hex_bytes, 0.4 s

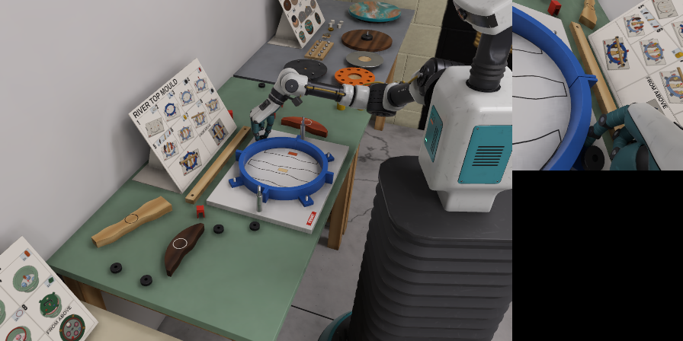R 17 919 1371, 0 100 0, -92 0 -38, 12, tips 0 28 125, 30 64 126, 6 45 67, -10 42 60, -22 41 55. Base. Camera 970, 0 61 79, 100 1 0

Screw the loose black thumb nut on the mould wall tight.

800800800800800800FFF8998937EF79E7637D180080080E8017FF80D7FA80180D800800800
